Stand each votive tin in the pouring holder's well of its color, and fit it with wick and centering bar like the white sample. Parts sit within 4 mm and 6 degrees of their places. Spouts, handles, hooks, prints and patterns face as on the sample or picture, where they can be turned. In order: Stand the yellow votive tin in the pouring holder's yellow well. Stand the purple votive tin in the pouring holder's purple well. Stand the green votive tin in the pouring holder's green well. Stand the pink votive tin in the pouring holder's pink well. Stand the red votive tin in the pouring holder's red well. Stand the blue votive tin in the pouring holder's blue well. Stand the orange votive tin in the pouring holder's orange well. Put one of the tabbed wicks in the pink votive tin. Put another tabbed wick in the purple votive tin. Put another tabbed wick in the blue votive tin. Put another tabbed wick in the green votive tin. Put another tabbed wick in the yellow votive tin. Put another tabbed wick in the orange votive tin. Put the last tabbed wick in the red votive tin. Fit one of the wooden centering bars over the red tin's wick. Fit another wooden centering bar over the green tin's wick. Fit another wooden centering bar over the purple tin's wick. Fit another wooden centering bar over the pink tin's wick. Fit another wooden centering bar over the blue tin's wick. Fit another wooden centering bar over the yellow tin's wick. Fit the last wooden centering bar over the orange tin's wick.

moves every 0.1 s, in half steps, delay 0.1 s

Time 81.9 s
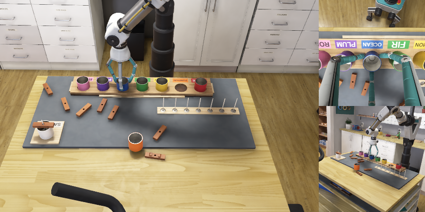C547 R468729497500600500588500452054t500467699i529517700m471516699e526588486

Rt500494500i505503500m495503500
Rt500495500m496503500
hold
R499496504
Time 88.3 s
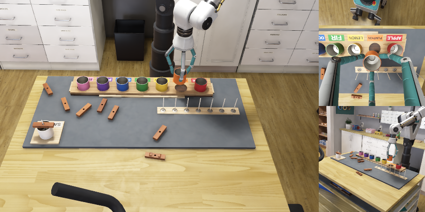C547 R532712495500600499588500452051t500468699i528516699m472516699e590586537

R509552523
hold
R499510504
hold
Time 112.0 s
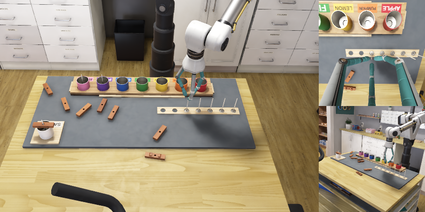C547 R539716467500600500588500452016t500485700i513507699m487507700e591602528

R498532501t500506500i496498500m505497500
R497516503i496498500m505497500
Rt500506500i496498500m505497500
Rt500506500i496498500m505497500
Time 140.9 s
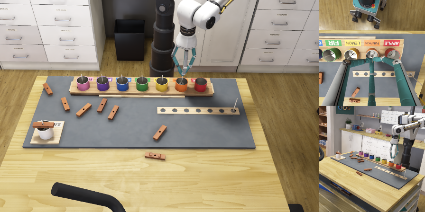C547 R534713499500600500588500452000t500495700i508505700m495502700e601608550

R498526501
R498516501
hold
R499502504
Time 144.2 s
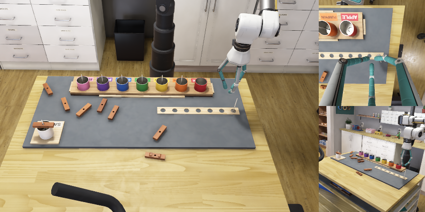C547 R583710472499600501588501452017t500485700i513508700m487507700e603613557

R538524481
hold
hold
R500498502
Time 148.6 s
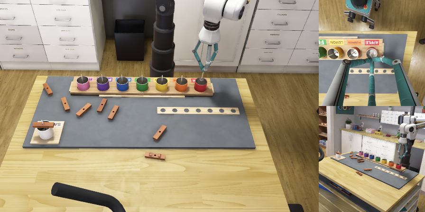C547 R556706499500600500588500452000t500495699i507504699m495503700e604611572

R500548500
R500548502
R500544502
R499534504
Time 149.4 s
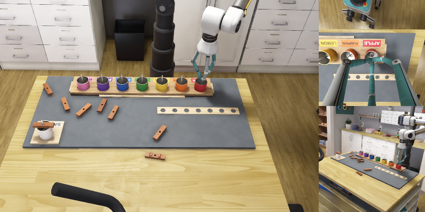C547 R557719499500600500588500452000t500495699i507504699m495503700e605620570

Rt500502500m502498499
Rt500501500i499499500m501499500
Rt500500499i501500500m500501500
Rt500499500i501501500m499501500
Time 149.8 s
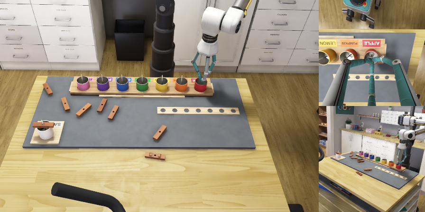C547 R557719499500600500588500452001t500495700i507504700m494503700e605620570

Rt500498500i502501500m498501500
Rt500497500i502501500m498501500
Rt500494500i504503500m495502500
Rt500492500i505503500m494503500
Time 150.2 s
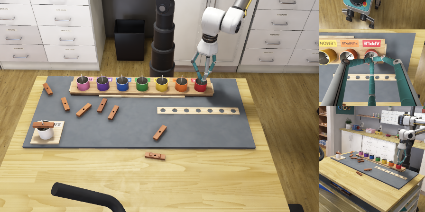C547 R557719499500600500588500452006t500492699i510505700m492505700e605620570

hold
Rt500497500
hold
hold
R498490501
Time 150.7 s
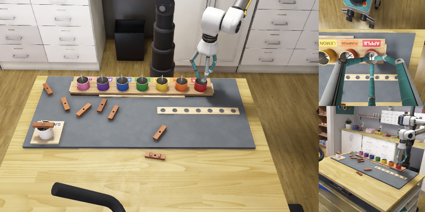C547 R557719499500600500588500452018t500484699i514508700m487508700e605620570

R498474501
R496454499
R490436491
R478434472
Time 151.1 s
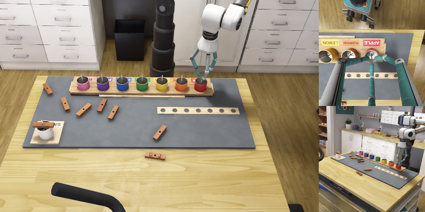C547 R556715498500600500588500452018t500484699i514508700m487508700e604618571

R456448444500502500500
R440472417t500496500i503502499m496502499
R428494400500502500500t500490500i508505499m491505499
R423512394500502500500t500489500i509505500m491506500
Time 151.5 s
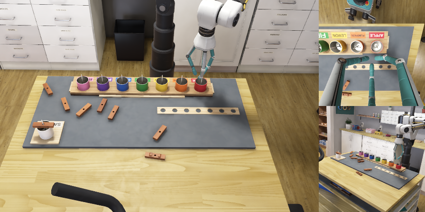C547 R549707488500600500587500452023t500482699i516509699m484509699e603614560

R423520396498504500500
R422524398
R424524399i501501500m499500500
R424526399498502500500
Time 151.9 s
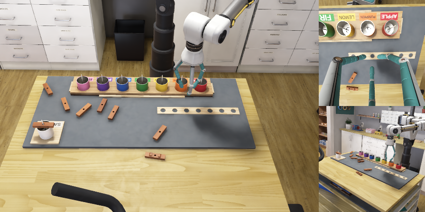C547 R537711469500600500587500450041t500472699i523513699m477514700e597619537

R424526399
R424526399498502500500
R424528399498502501500
R428530401498504501500
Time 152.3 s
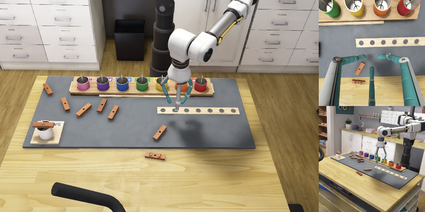C547 R524716451500600501586500449042t500472699i524514699m477513700e586624518

R434534409
R445536424
R461536449
R476528471
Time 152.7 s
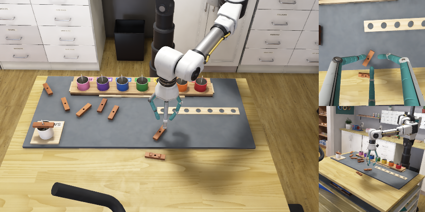C547 R513722436500600501585501448042t500472699i524514699m477513700e573630504

R490516489
hold
hold
hold
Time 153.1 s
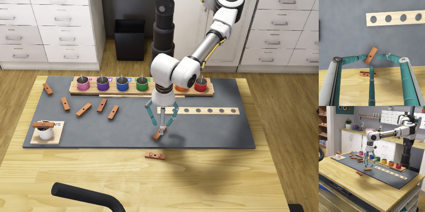C547 R511726433500600500585500448042t500472699i524514699m477513700e569633501

R499502504
R497512503
R497524503
R497532503500498498500
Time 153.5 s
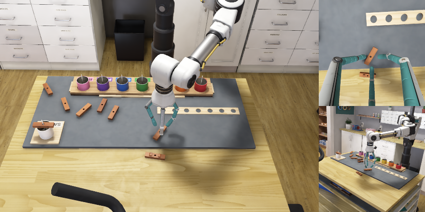C547 R511727433500600500585500448042t500472699i524514699m477513700e569634501

R499536504
R497534503
R499528504t500504500i496498500m504498500
Rt500510500i492495500m509495500
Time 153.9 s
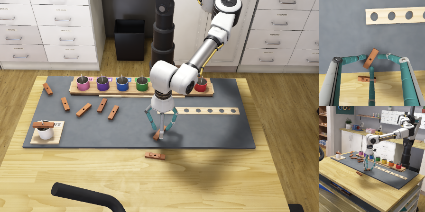C547 R511734433501600500586500449041t500472699i524514699m477513700e567637501

Rt500512500i490494500m511494500
Rt500502499i497498499m503498499
Rt500503498i495497497m505496497
hold
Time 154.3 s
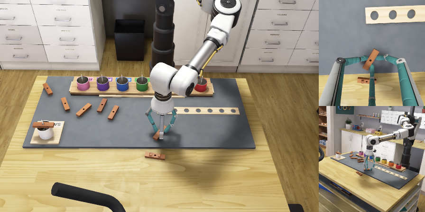C547 R511735433500600500586500449026t500479699i517510699m484510699e567638501

Rt500506499i495496499m506496498
R499494504
R499484504
R500466502i496497499
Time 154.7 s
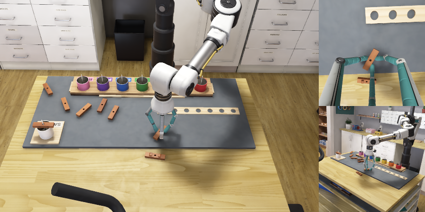C547 R511735433500600500586500449023t500480699i515509699m486509698e567638501

R501444504500502500500
R505420514500506500500
R517406531500512500500
R534404554500522500500
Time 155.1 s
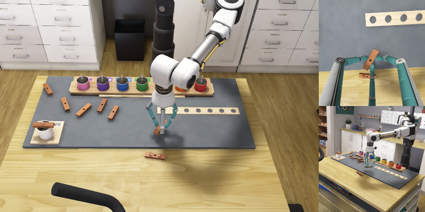C547 R512725434500600500585500447022t500480699i514509699m486509698e569635501

R551416577500532500500
R565438595500540500500
R569458604500546500500
R572474607502548500500
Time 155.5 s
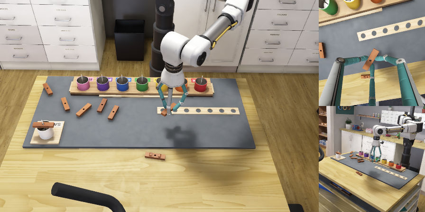C547 R521712447500600499573499432022t500480699i514509699m486509698e580627511

R572480607502548500500
R572484609502546500500
R572486609502546500500
R572486609502546499500
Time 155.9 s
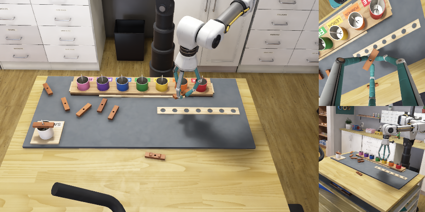C547 R533709465500600499551499414022t500480699i514509699m486509698e593624529

R572486607500548498500
R572488607500548500500
R571492604502546500500
R566498599502544500500
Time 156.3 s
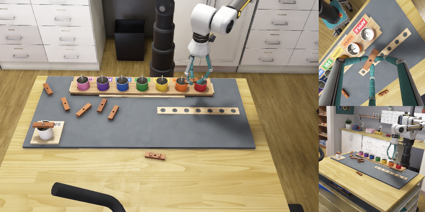C547 R546707483500600499525499403022t500480699i514509699m486509698e601622550

R555506586502538499500
R540516564500528498500
R523518539500518500500
R510514519
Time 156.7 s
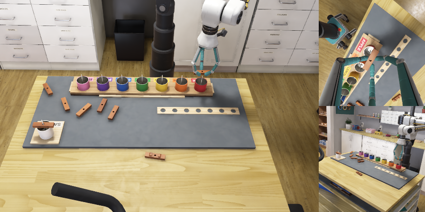C547 R555709497500600499504499400022t500480699i514509699m486509698e604621570

R502506507
hold
hold
hold
R499502504
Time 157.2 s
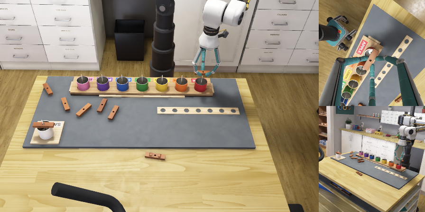C547 R556711498500600499502499400022t500480699i514509699m486509698e605622573

R501510504500500498500
R501520504
R500526502
R500530502
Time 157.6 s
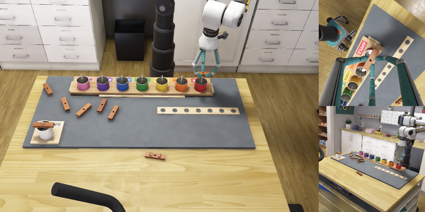C547 R557713498500600500502500400022t500480699i514509699m486509698e605623572

R500532502
R497534503
R497530503
R497522503
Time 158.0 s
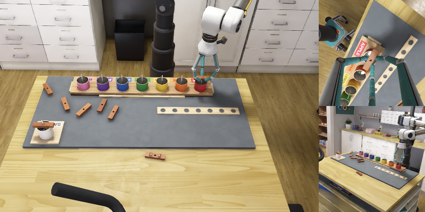C547 R557719498500600500502500400022t500480699i514509699m486509698e604627572

R500512502
R500504502500500500500
hold
Rt500503499i498498499m502498499
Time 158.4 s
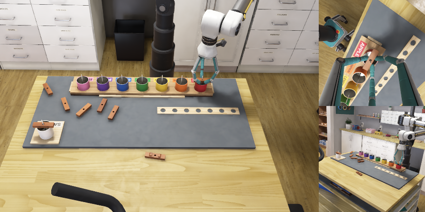C547 R557722498500600500502500400022t500480699i514509699m486509698e604629572

R497498503t500501500i499500500m501500500
Rt500499500i501500500m499500500
Rt500498500i502501500m498500500
Rt500498500i502501500m498501500
Rt500498500i503501500m497501500
Rt500497500i505502500m495502500
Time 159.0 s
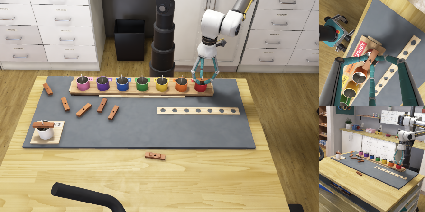C547 R557722498500600500502500400027t500478699i516511699m484511699e604629572

Ri505502500m495502500
Rt500498500m496502501
Ri502501501
hold
Rm499500500
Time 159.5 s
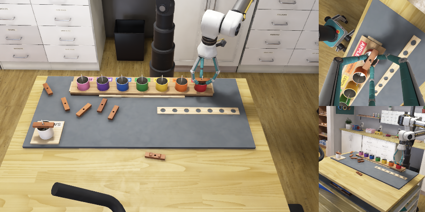C547 R557722498500600500502500400039t500474699i522513700m478513699e604629572

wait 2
R500490502
R500472502
R498454501
R492442500500496500500
R475442494500490500500
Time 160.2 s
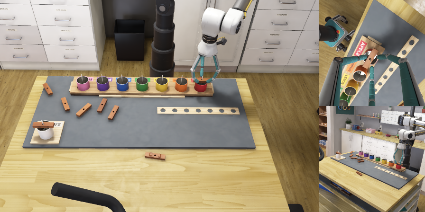C547 R557718498500600500502500400039t500474699i522513700m477513699e604627572

R443454480500478500500
R412472465500468500500t500498500i501500500m499500500
R389490456500460500500
R380504453500456500500t500499500
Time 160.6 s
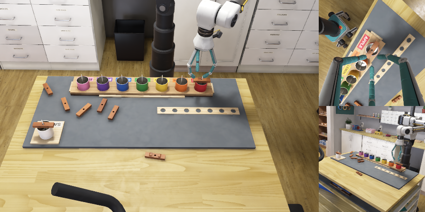C547 R549710495500600500512500401039t500474699i522513700m477513699e604624564

R378510453500454500500
R378512453500452500500
R378512453500452500500
R377514455498452500500
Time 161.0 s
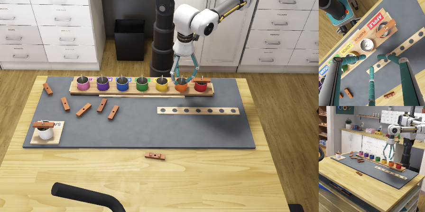C547 R529712486501600501538500408041t500472699i523513700m477513699e598629541

R377514455498452500500
R377514455498452501500
R378512453500454502500
R380512453500454502500
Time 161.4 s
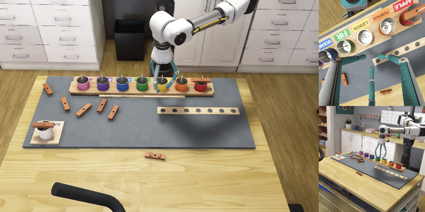C547 R508715477501600501563500422041t500472699i523513700m477513699e586636520

R378514453500454500500
R377514455498452500500
R377516455498452500500
R381518456498454500500
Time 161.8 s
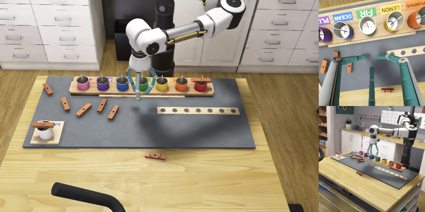C547 R487718469500600501581500442041t500472699i523513700m477513699e569642503

R389522458498458501500
R406528464498464501500
R434530475498474501500
R460526488
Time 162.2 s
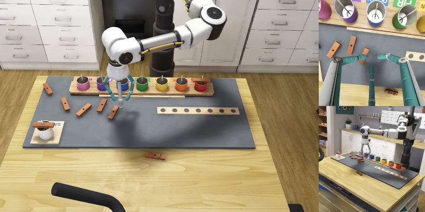C547 R468722461500600501594500465041t500472699i523513700m477513699e552646493

R483516496498494501500
hold
R499500504500498500500
hold
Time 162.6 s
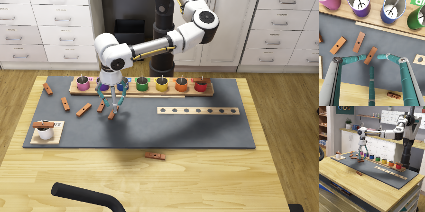C547 R463726459500600500596500471041t500472699i523513700m477513699e547648491

R499496504500500500500
R500498502
R499506504
R497518505
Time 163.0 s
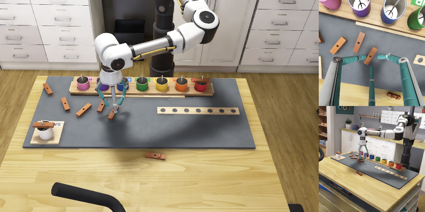C547 R463726459500600500596500471041t500472699i523513700m477513699e547648491

R497530505
R497536505
R497536503
R500532502t500501500i498499500m501499500
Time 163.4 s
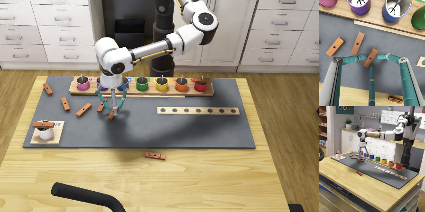C547 R463731459500600500596500471041t500472699i523513700m477513699e547650491

R500522502t500507500i493496500m506497500
Rt500512500i489494500m510494500
Rt500511500i495497500m509495500
Rt500499500m505497500
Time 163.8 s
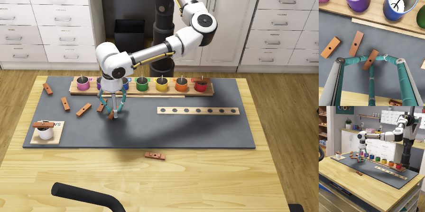C547 R463735459500600500596500471025t500480700i516510700m483510700e546651492

Rt500503499i496497499m503498499
Rt500507498i491494497m507495497
R497496503
R497492503
R498476501
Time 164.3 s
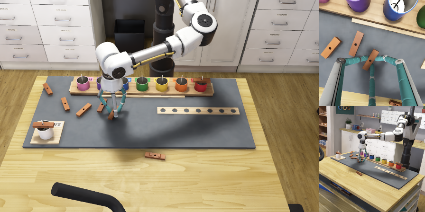C547 R463735459500600500596500471022t500481700i513509700m486509699e546651492

R500458502
R501430504
R504410509500504500500
R510394519500514500500
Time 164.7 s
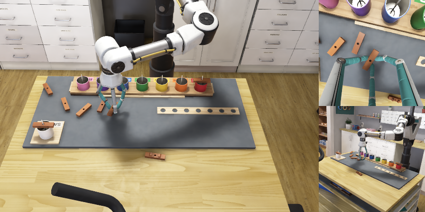C547 R463727459500600500596500471021t500481700i513509699m486509699e547650491

R517390529500526500500
R525410539499536498500
R531438547500542498500
R533466550500546498500
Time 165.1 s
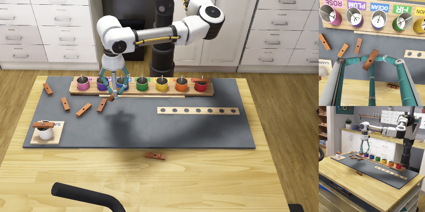C547 R466711464500600500590500457021t500481700i513509699m486509699e551644492

R535484550500546500500
R535492550500546500500
R534494552500546500500
R532494551500546498500
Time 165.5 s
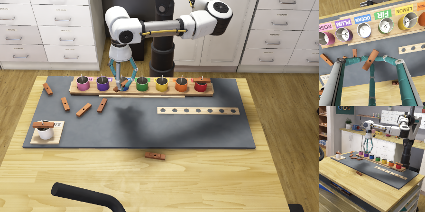C547 R472708472500600499575500434021t500481700i513509699m486509699e558642495

R532492551500546498500
R533492550500548498500
R535494550502548500500
R535494550502546500500
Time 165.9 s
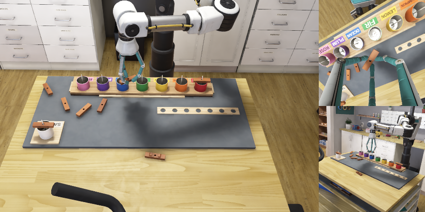C547 R478707480500600499553500415021t500481700i513509699m486509699e565640499

R535494550500546500500
R533494550500546500500
R532496551500546500500
R531500549500544498500
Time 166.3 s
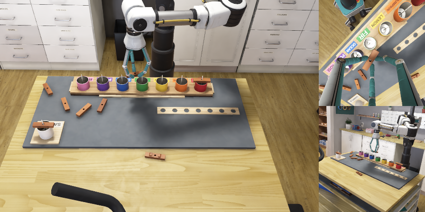C547 R484706489499600500528500404021t500481700i513509699m486509699e572638505

R530508545500540498500
R522516534500532498500
R516524525500522500500
R509520515500512500500
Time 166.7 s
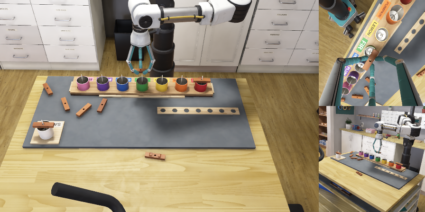C547 R489708495500600500506500400021t500481700i513509699m486509699e577637509

R502510509500506500500
hold
hold
hold
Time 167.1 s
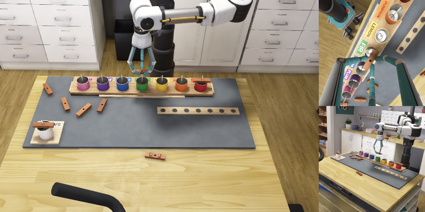C547 R490710496500600500502500400021t500481700i513509699m486509699e578637511

hold
R500502502
R501510502500496500500
R501520502500494500500
R501526504
R499530504
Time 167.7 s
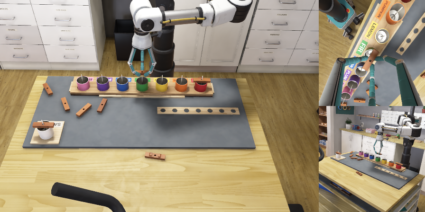C547 R490712496500600500504500400021t500481700i513509699m486509699e579638511

R499534504
R500534502
R500532502
R500524502
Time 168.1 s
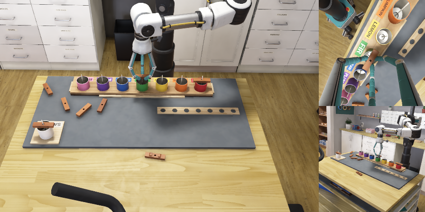C547 R490718497500600500504500400021t500481700i513509699m486509699e579641512

hold
R500506502
hold
Rt500504499i497497499m503498499
